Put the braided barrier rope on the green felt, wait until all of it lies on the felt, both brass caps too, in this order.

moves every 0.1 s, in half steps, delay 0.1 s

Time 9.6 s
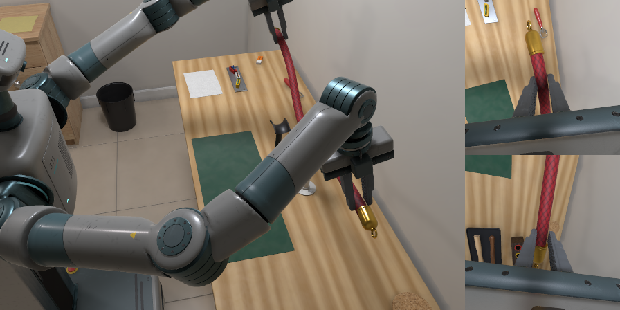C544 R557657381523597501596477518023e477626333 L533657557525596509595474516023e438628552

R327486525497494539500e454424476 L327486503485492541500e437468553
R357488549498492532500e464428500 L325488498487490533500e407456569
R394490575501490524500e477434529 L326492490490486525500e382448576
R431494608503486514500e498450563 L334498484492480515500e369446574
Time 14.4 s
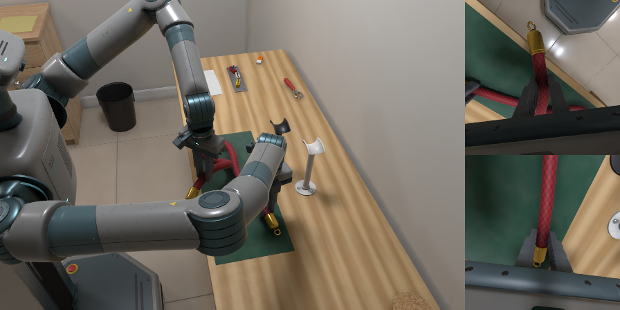C544 R522739437500600500593500536026e489647361 L477722458500600501411500546023e446611523

L504500496499486498500
R495500498 L502498499
hold
hold
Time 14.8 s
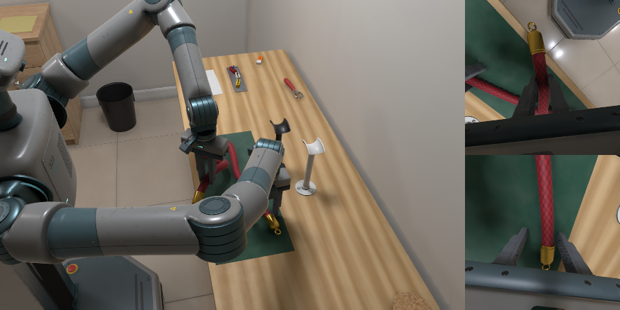C544 R521741435500600500596500528063e489649360 L478723457500600500408500539023e446611522

hold
hold
hold
R498498501
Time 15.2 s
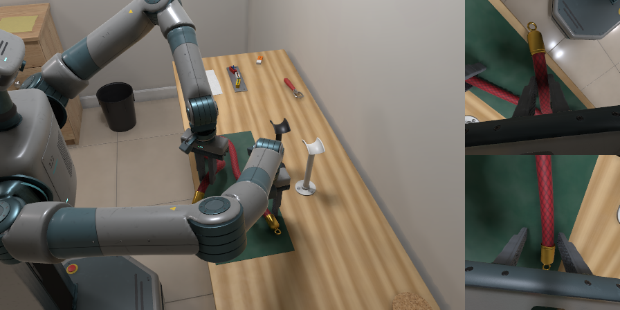C544 R521741435500600500596500528063e489649360 L478723457500600500408500539023e446611522

R501498502 L499498503
hold
hold
hold
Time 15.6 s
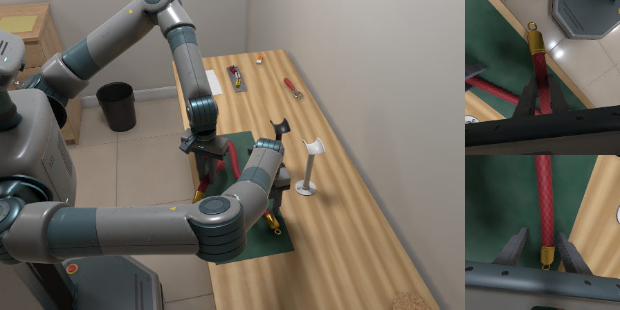C544 R521741436500600500596500528063e489649360 L478723457500600500408500539023e446611522

hold
R497474499 L499496498500496500500
R498448496 L504496494498490501500
R505412482 L509498487498482501500
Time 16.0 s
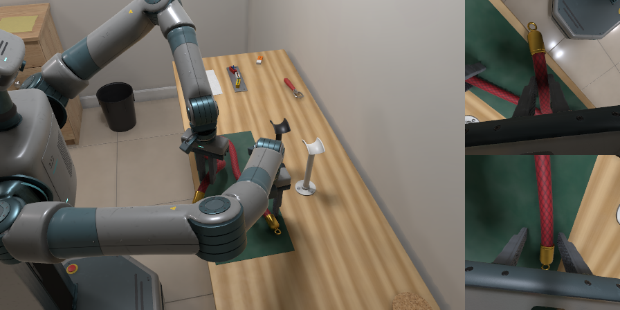C544 R521739436500600500596500528063e489647360 L478723457500600500408500538023e447611522

R512386461 L516502479500472500500
R519376430 L526508467500458500500
R523376406 L535518458500444500500
R524380390e471444418 L544532449500432500500e532520430
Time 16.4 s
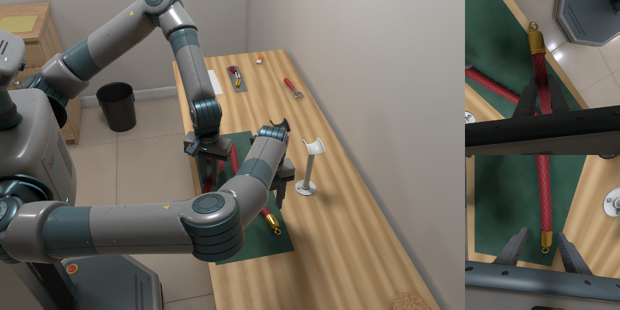C544 R523723429501600500596499528063e486639351 L481724454500600500403500523023e449612517

R520380383 L550546444499424498500e538528419
R512376389 L550560444499430498500e541538415
R506370399498500501500 L547568446499440498500e540548422
R498368423 L540566454499462498500e537554435
